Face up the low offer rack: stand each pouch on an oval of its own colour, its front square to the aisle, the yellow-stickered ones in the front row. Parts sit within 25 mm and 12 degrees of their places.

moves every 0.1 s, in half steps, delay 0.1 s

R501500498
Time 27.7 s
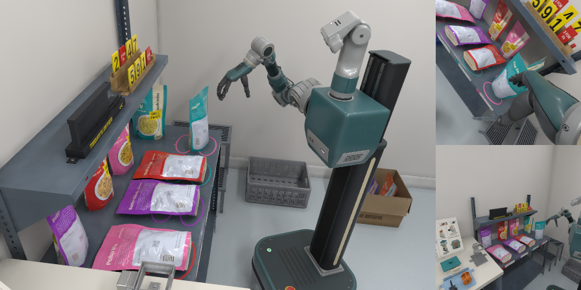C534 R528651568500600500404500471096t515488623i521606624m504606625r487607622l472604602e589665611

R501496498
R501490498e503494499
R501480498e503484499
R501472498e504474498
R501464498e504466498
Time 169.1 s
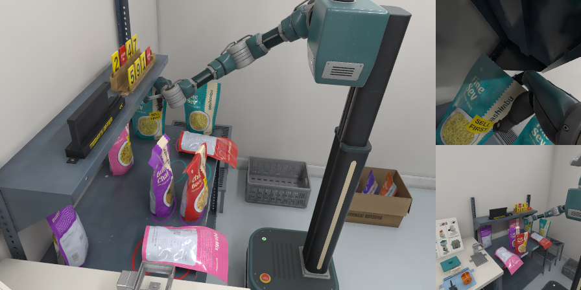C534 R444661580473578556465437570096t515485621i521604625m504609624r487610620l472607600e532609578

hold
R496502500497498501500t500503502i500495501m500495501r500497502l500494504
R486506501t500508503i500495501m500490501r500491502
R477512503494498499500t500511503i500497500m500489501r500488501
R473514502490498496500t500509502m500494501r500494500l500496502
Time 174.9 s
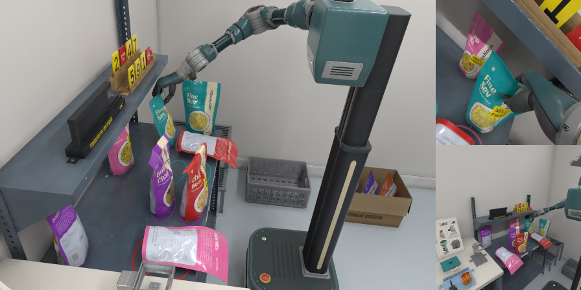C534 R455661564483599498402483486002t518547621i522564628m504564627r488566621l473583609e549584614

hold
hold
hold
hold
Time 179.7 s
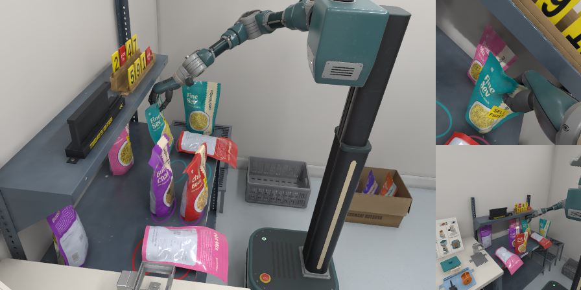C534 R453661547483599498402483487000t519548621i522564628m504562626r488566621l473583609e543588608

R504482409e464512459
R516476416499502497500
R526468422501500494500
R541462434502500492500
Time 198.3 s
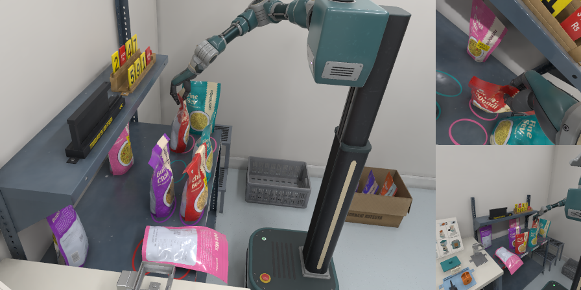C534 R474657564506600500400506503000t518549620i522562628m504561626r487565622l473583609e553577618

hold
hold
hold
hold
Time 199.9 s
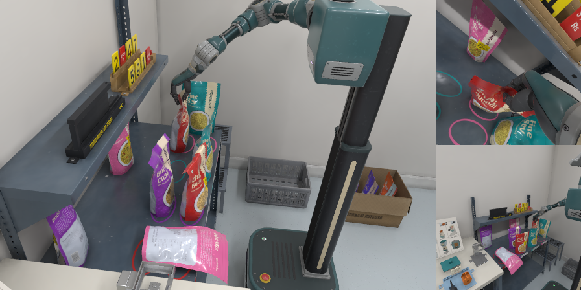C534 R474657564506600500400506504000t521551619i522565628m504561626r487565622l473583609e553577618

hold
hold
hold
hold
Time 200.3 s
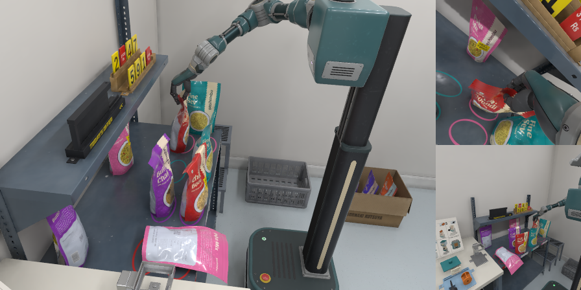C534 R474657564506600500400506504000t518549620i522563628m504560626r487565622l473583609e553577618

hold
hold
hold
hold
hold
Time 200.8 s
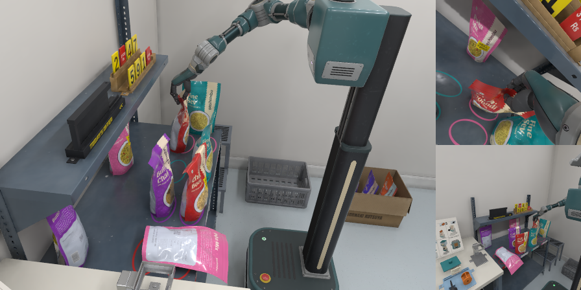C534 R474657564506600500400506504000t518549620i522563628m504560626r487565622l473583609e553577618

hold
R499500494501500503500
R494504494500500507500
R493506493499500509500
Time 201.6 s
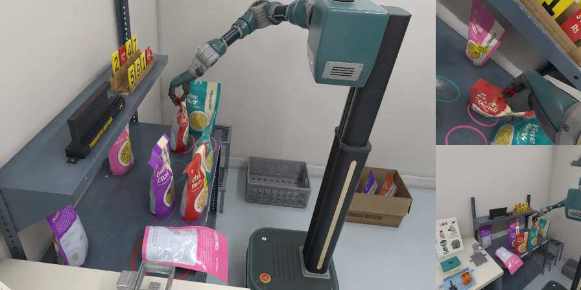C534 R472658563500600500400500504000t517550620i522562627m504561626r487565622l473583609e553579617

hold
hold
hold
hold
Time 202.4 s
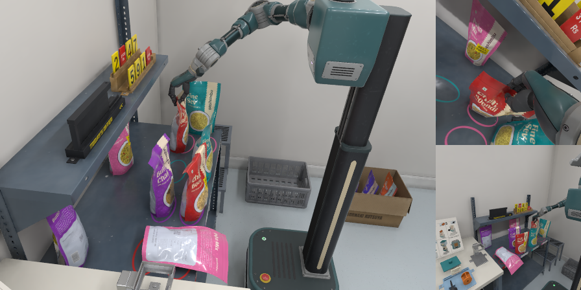C534 R472658563500600500400500504000t516552618i522565628m504561626r487565622l473583609e553579617

R504496498501500506500t499460504i498510496m500514499r500508500l501495500
R501498498501500506500t499474501i499517499m500516500r500514500l501508499
R503504499501500506500t500486499i500517500m500517500r501512500l501514499
R503510499500498504500t500490500i501517502m500516501r500514500l500516499
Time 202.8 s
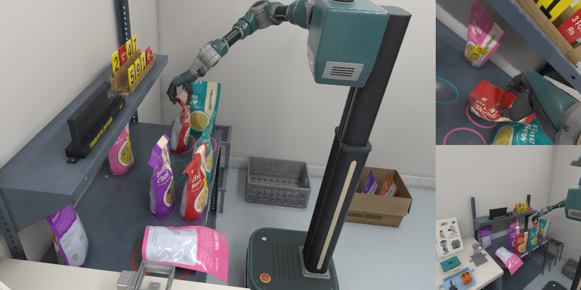C534 R472658563497600500400497504044t515514625i520572624m504573625r487572622l472575610e554579618

R504522498501496503500i501511501m500511500r500513500
R501532498t500496500
R499540497500496500500l500501500
R499540497500494500500
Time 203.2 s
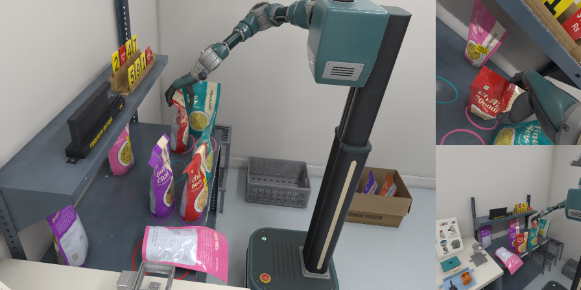C534 R472662563495600501400495502070t515504624i521589625m504589625r487588622l472591609e554581617

R500534500
R503526499
R502512497499498502500
R502504497
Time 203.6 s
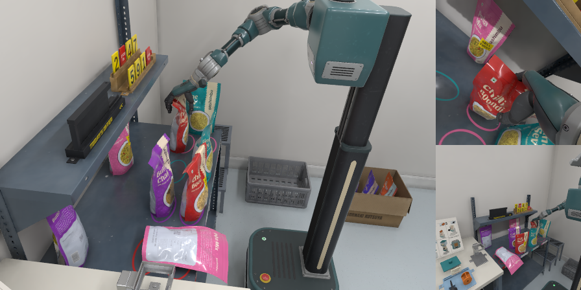C534 R472669563495600500400495499070t515504624i521589625m504589625r487589622l472591609e553585616

hold
hold
hold
Rt500513500i500489500m500489500r500488500l497503499
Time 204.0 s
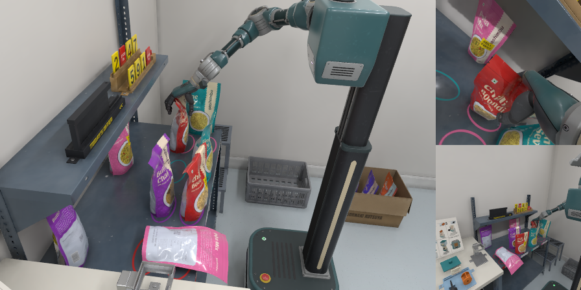C534 R472670562494600500400494498070t515504624i521589625m504589625r487589622l472591609e553585616

Rt500527500i501489501m500491502r499487500
Rt500529498i502493502m499492502r499487500l498503499
Rt502530495i501493501m500491501r500489500
Rt503528493i500493501m500489500r501489500
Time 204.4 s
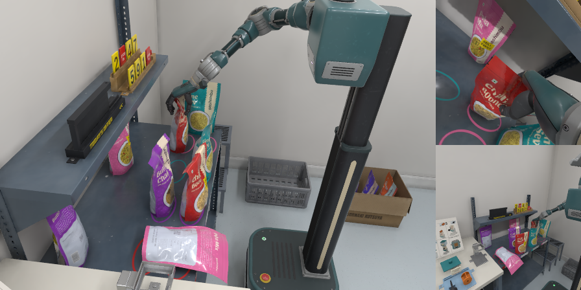C534 R472670562494600500400494498038t515527625i522580627m503580627r487577622l470592608e553585616

Rt504523493i500493501m500489500
Ri500492501m500489499
Rt502512495i499490500m501488498
Ri499487499
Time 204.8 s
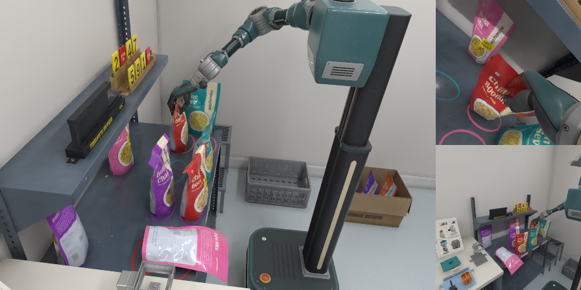C534 R472670562494600500400494498009t518548621i523575628m503570628r487568622l470594608e553585616

Ri499486498r500498499
Ri499486497
Ri499486497m500495498
hold
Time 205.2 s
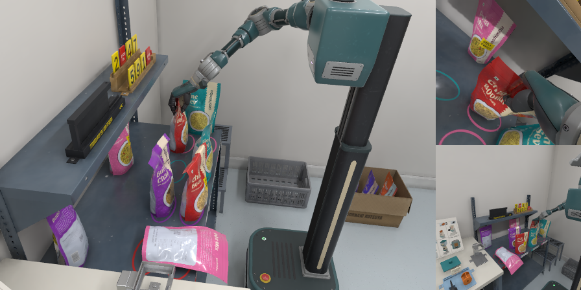C534 R472670562494600500400494498003t517547621i522566628m504564627r488566622l470594608e553585616

hold
R501486498
R501472498
R501454498e499470509
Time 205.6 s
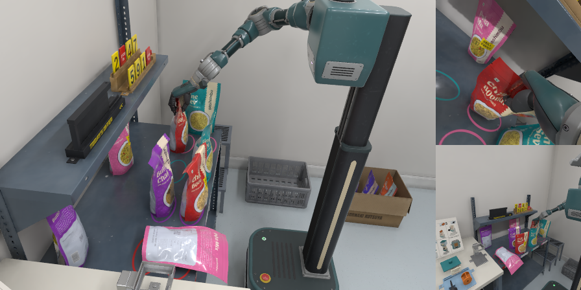C534 R472669562495600500400495498002t517547621i523564628m504564627r487566622l470594608e553585616

R502444492e499468509
R500438484
R502446471
R502460447500502500500
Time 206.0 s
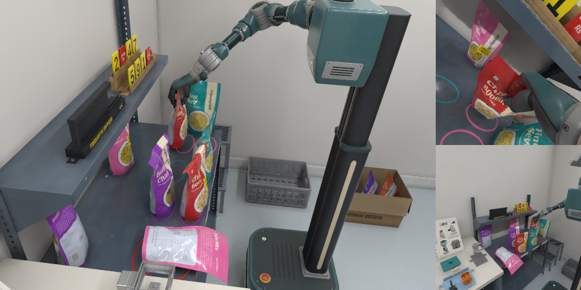C534 R472660562494600500400494498003t517546621i523565628m504564627r488565621l470594608e554580618

R502478424
R503490408501502498500
R503498399501504498500e444522454
R505500395e442524446
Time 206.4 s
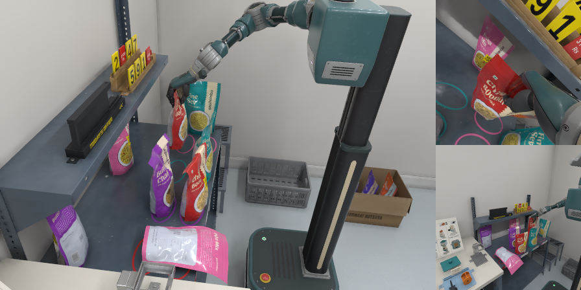C534 R472655551495600500400495499003t517547621i523565628m504564627r488565621l470594608e547581613

R504500397500504500500e444524442
R506498403e448522440
R505498407500502500500
R505498423500502500500
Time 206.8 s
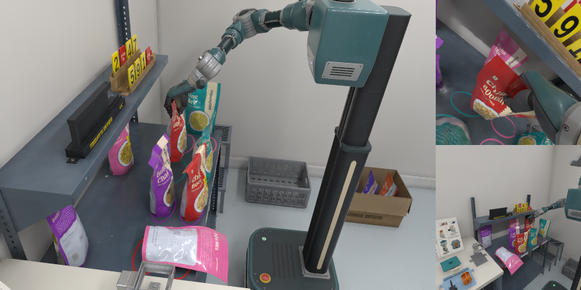C534 R473655529495600500400495502003t517547621i523565628m504564627r488565621l470594608e536586602

R504500444
R502498471
hold
hold
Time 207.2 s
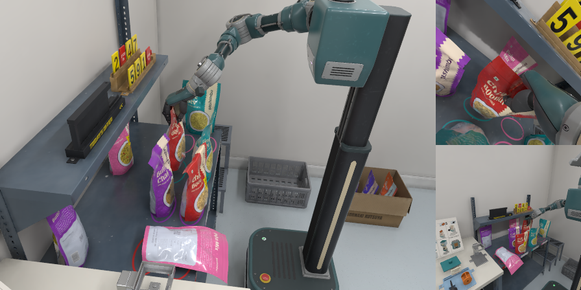C534 R473656517495600500400495503003t517546621i523564628m504564627r488565621l470594608e530590593

hold
hold
hold
hold
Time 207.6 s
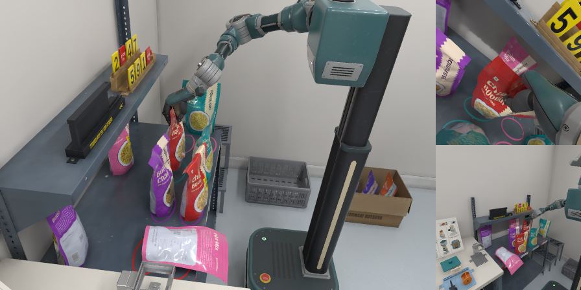C534 R473656517495600500400495503003t517546621i523564628m504564627r488565621l470594608e530590593

hold
hold
hold
hold
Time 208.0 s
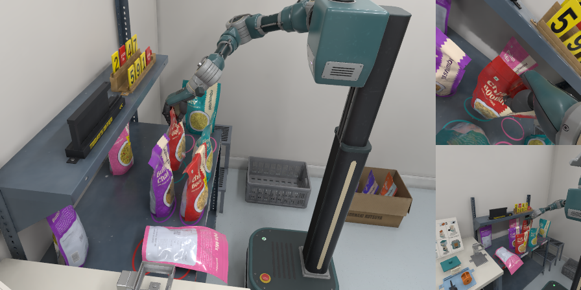C534 R473656517495600500400495503003t517546621i523564628m504564627r488565621l470594608e530590593

hold
hold
hold
hold
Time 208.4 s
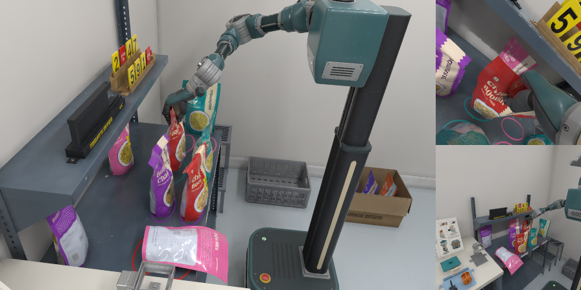C534 R473656517495600500400495503003t517547621i523564628m504564627r488565621l470594608e530590593

hold
hold
hold
hold
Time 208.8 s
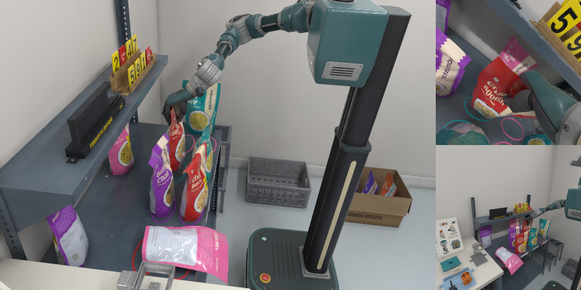C534 R473656517495600500400495503002t517547621i523565628m504563627r488565621l470594608e530590593

hold
hold
hold
hold
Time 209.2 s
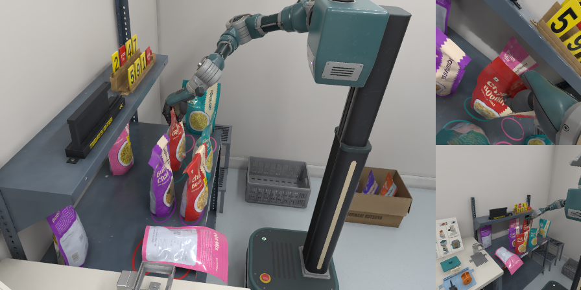C534 R473656517495600500400495503002t517547621i523565628m504563627r488565621l470594608e530590593

hold
hold
hold
hold
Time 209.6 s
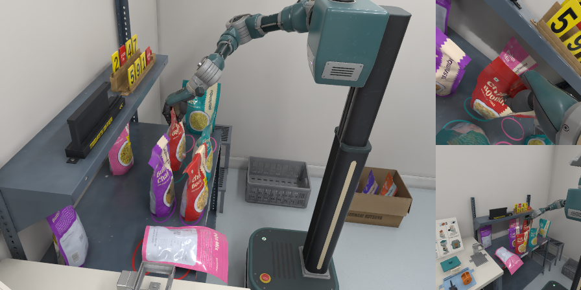C534 R473656517495600500400495503002t517547621i523565628m504563627r488565621l470594608e530590593

hold
hold
hold
hold
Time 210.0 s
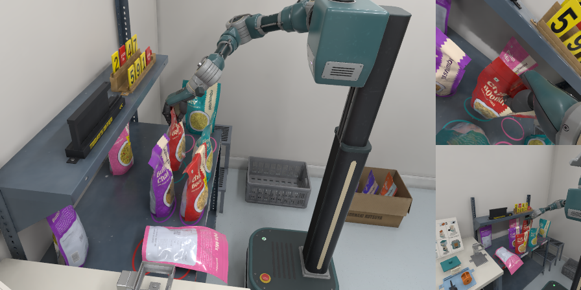C534 R473656517495600500400495503002t517547621i523565628m504563627r488565621l470594608e530590593

hold
hold
hold
R500510500
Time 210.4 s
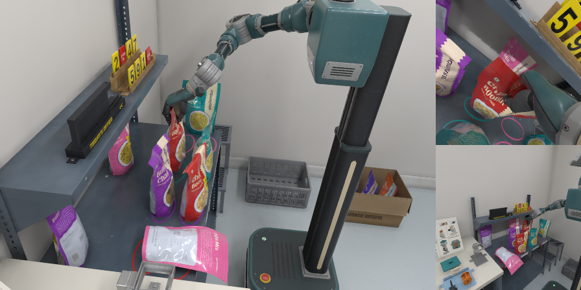C534 R473656517495600500400495503002t517547621i523565628m504563627r488565621l470594608e530590593

R499524502500498500500
R500538504500496500500
R497538505501496503500
R499536502e504510498
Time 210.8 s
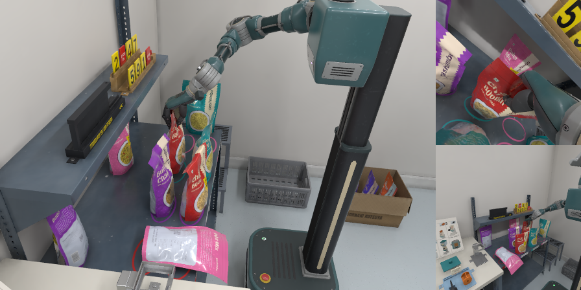C534 R472660518496600500400496502002t517547621i523564628m504563627r488565621l470594608e531592593

R498530499500498500500
R494520499
R489516498
R485510498
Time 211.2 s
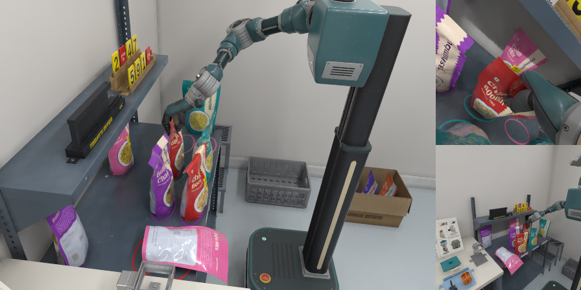C534 R471667518496600500400496500002t517547621i523564628m504563627r488565621l470594608e531594592

R482510498
R482510498
R487512499
R495512497
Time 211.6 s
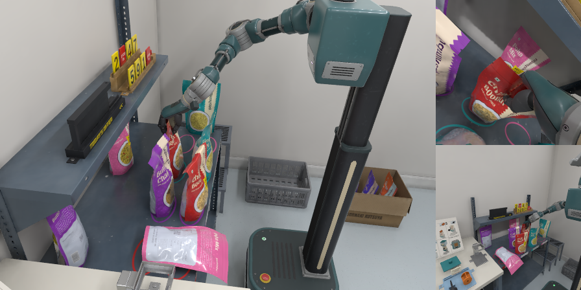C534 R468669518496600500400496500002t517547621i523564628m504563626r488565621l470594608e530595590

R499512497
hold
hold
hold
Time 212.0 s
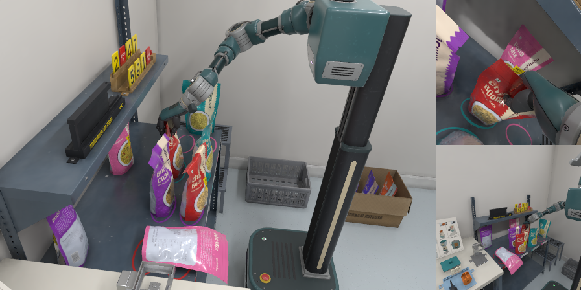C534 R467671518495600500400495500000t517548621i523564628m504563626r488565621l470594608e530596589

hold
hold
hold
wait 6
R505494496t498479504i498499497m500500499r500499500l503473501
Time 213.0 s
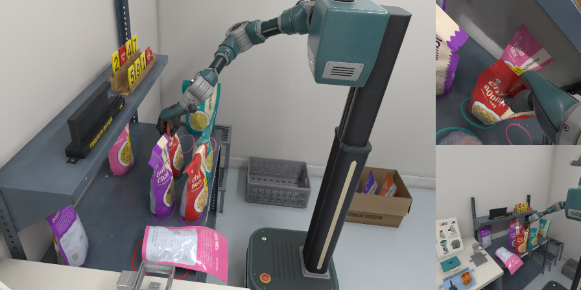C534 R467671518495600500400495500000t517548621i523564628m504563626r488565621l470594608e530596589

R506488494t498469504i498505496m500506498r500504500l503478501
R507486493t498462502i498513496m500514498r500510500l502491499
R504492493t500464498i499518499m500516500r500512500l500510499
R503494495t500477498i500517501m500517501r500513501l500516500
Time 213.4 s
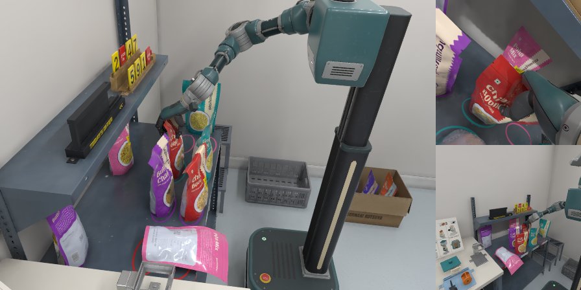C534 R468670517496600500400496500043t515514624i520572624m504572624r487572621l473575609e530596589

R502494497t500491500i501516502m500516501r500516501l500516499
R502490497t500496501i501516501m500517500r500518500l500514497
R501486498t500495501i500512500m500514499r500517499l500510496
R501478498t500496501i500508500m500508500l500506497
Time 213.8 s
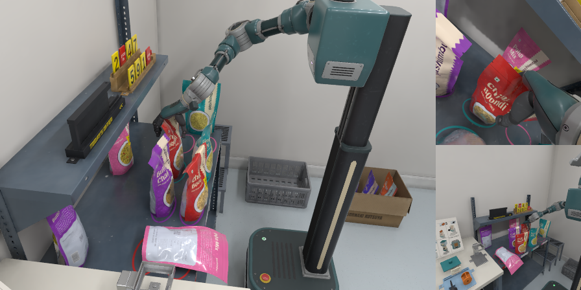C534 R468668517495600500400495500081t515498624i521594626m504594625r487592622l472595607e530595589

R501474498e496484507
R502482497i500501500e495486504
hold
R503500499
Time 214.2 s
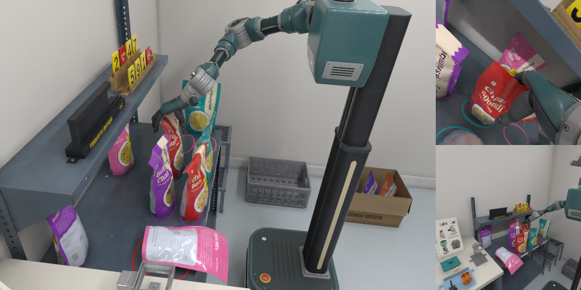C534 R468665517495600500400495500090t515494625i521599626m504599626r487600622l473596607e529593590

hold
hold
hold
hold
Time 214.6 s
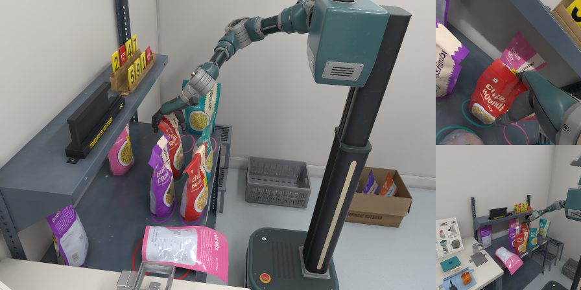C534 R468665517496600500400496500090t515494625i521599625m504599626r487600622l473596607e529593590

hold
hold
hold
hold
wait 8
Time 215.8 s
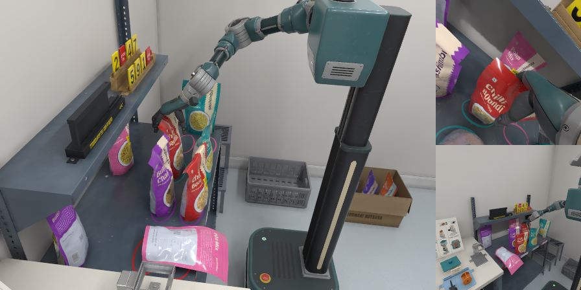C534 R468665517496600500400496500090t515494625i521599625m504599626r487600622l473596606e529593590

hold
hold
hold
hold
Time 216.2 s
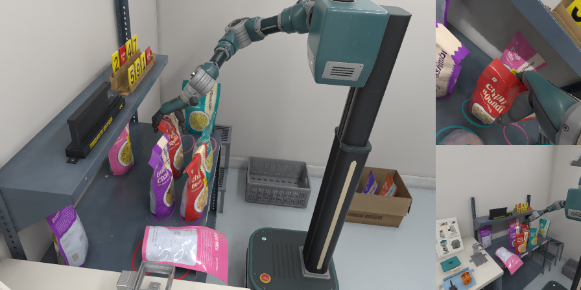C534 R468665517496600500400496500090t515494625i521599625m504599626r487600622l473596606e529593590

hold
R502472497499500502500t500497500i500503500m500503500r500503500l499505497
R502444497t500493499i500507499m500507500r500506500l499506497
R499410497r500506500l499506497
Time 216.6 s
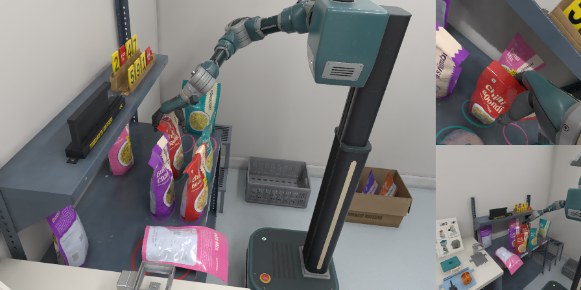C534 R468662517495600500400495500094t515492624i521602625m504601626r487602622l473597606e530592591

R499398497l499506497e490448517
R502402497e491448515
R502424497e492458509
R502458497
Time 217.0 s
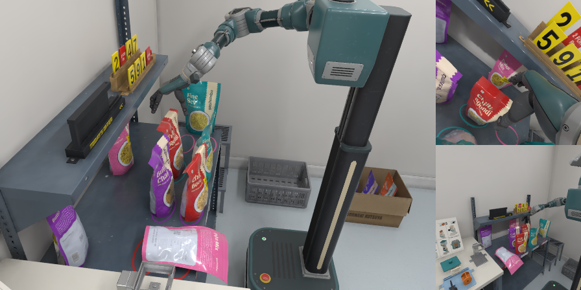C534 R468643517495600500400495500096t515488623i521604625m504606626r487607622l472604603e528584594

hold
hold
hold
hold
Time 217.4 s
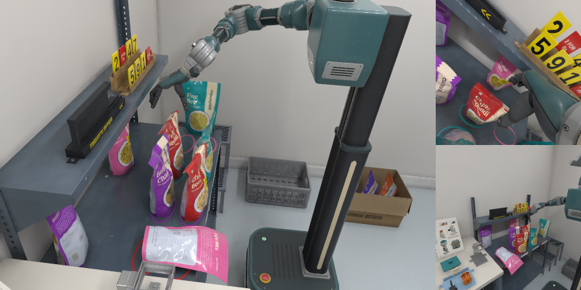C534 R468640517495600500400495500096t515488623i521604625m504606626r487607622l472604602e528581594

hold
hold
hold
B500501500
B500507500
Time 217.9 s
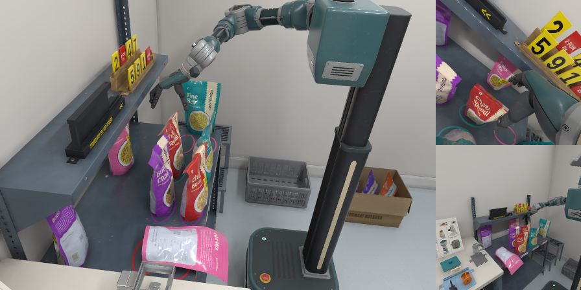C534 R468640517495600500400495500096t515488623i521604625m504606626r487607622l472604602e528581594

B500516500
B500527501
B500538501
B500547501
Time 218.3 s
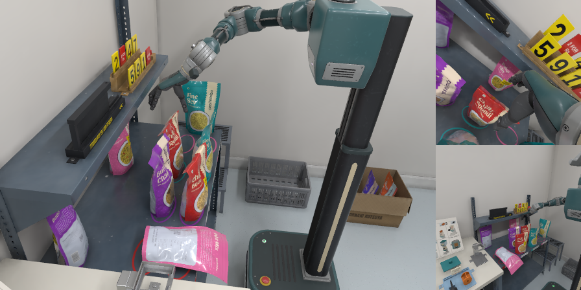C534 R467640512495600500400495500096t515488623i521604625m504606626r487607622l472604602e527581589

B501555501
B501561501
B500567501
B500571501
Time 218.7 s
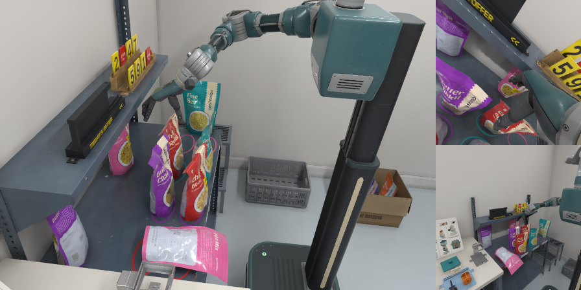C534 R465640490495600500400495500096t515488623i521604625m504606626r487607622l472604602e524581568

B500573502
B501573502
B500572501
B500569501
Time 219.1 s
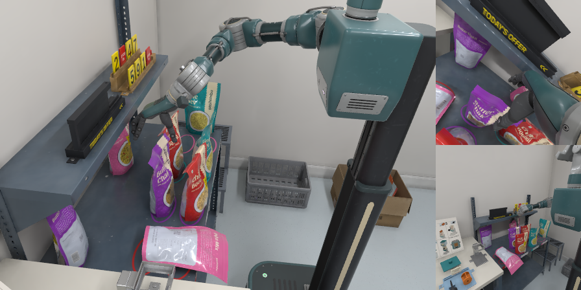C534 R463640461495600500400495499096t515488623i521604625m504606626r487607622l472604602e522581539

B500565501
R504498498 B501559501
B501552501
B500544501
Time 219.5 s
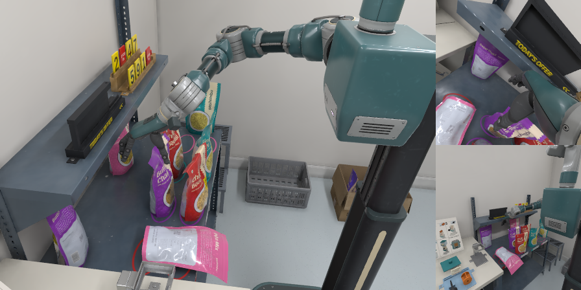C534 R461640437495600500400495499096t515488623i521604625m504606626r487607622l472604602e520581512

B500535501
B500525500
B500514500
hold
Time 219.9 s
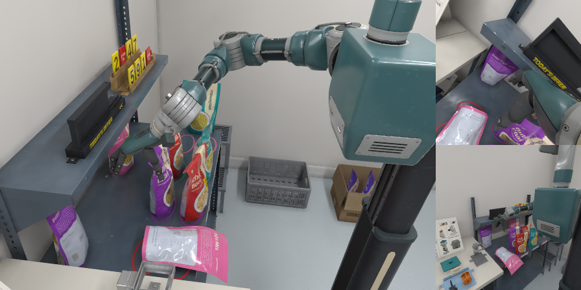C534 R459640418495600500400495499096t515488623i521604625m504606626r487607622l472604602e518581497

hold
hold
hold
hold
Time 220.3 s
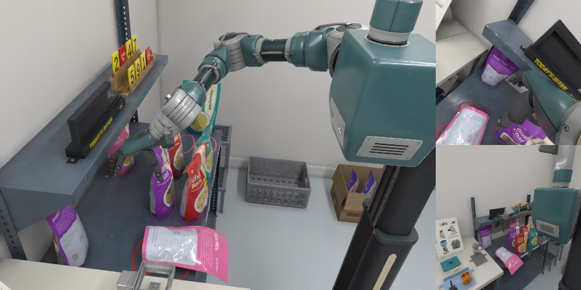C534 R459640418495600500400495499096t515488623i521604625m504606626r487607622l472604602e518581496

hold
hold
hold
R522514499501500503500
